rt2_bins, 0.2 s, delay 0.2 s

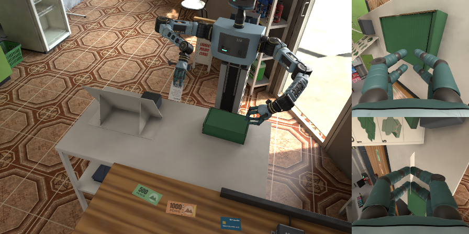R 532 -197 1056, 70 9 -71, -70 -10 -70, 0, tips 18 -6 130, 19 5 129, -19 6 129, -19 -5 130. L 567 260 995, 6 -66 -74, -6 74 -67, 11, tips 19 14 131, 19 -14 131, -19 -14 131, -19 14 131. Base. Camera 1732 355 2022, -66 -31 -68, -44 90 2

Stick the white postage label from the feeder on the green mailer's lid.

0 132 173 127 128 128 126 255 128 128 128 128 128 128 128 128 128 128 128 128 128 128 128 128 128 128 228 128 128 128 128 128 128 128 128 128 128 128 128 128 128 128
